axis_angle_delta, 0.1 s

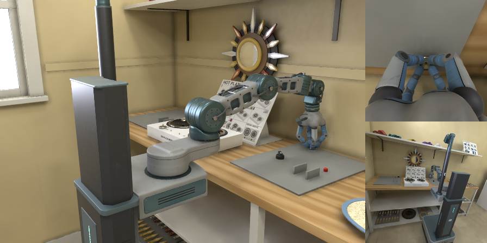R 788 -57 30, 10 -1 -100, 69 72 6, 20, tips 0 -18 156, 18 0 155, 0 21 157, -21 0 157. Base. Camera -485 -868 505, 56 79 -25, 82 -58 -2

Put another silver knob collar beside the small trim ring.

position: 0.0 0.0 -0.3; rotation: 0.04 1.00 0.07 0.2; gripper: 0.5; thumb: 0.0 0.5 -0.2; index: -0.7 0.0 -0.3; middle: 0.0 -1.1 -0.5; ring: 1.1 0.0 -0.5
base: 0.0 0.0 0.0
